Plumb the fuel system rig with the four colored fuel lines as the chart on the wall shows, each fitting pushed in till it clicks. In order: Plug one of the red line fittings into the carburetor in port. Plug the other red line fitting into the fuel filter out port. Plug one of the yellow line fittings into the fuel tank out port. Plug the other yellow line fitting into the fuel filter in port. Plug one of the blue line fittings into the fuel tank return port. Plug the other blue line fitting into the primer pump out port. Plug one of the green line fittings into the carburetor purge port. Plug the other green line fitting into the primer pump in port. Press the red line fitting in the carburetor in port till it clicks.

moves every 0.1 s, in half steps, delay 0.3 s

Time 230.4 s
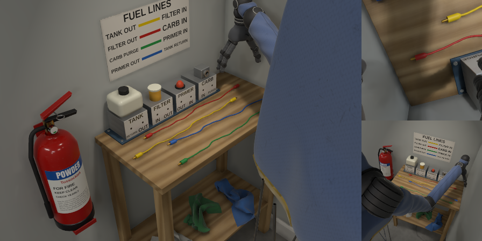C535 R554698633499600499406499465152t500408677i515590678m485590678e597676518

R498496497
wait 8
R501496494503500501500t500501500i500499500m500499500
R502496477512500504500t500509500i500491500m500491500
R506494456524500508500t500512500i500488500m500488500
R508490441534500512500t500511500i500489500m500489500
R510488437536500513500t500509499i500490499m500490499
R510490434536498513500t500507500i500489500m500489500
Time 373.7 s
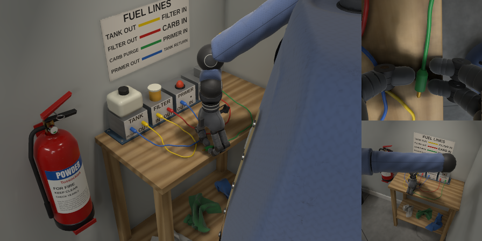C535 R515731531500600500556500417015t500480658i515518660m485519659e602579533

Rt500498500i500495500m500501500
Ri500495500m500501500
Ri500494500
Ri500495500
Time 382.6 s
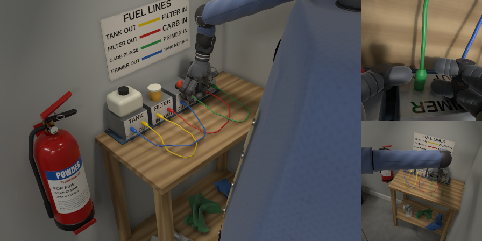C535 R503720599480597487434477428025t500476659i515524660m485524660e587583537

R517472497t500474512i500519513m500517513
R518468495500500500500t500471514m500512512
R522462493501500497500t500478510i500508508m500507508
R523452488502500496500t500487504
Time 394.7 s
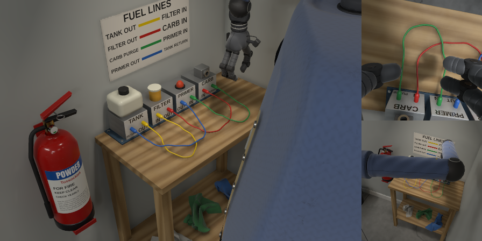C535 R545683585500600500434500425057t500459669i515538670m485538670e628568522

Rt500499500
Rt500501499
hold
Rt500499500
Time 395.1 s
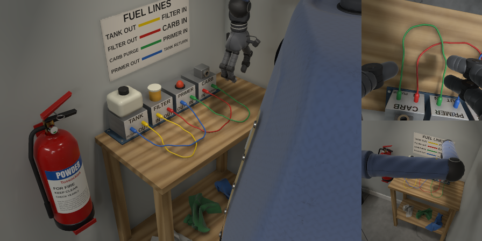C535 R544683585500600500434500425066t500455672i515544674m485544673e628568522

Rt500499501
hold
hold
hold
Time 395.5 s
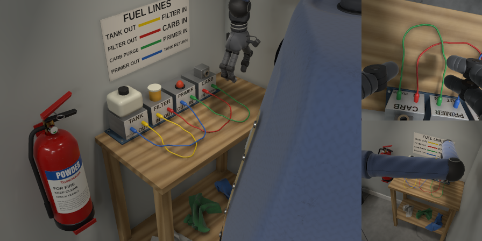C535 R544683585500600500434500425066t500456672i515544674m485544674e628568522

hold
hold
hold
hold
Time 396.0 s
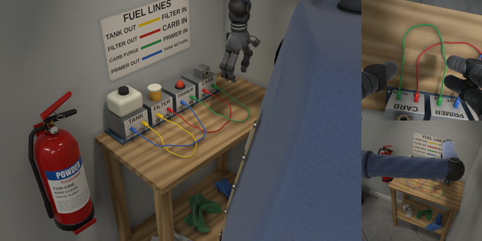C535 R544683585500600500434500425066t500455672i515544674m485544674e628568522

done
